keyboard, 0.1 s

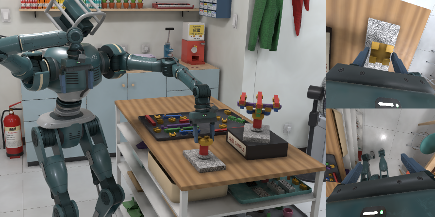R -336 407 1596, 0 100 0, -76 0 -65, 110. L 191 645 1664, 8 97 -25, -95 0 -30, 64. Base. Camera 1551, 1 29 96, 100 -2 0

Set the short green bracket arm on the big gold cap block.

L> d1 r10 w4 q1
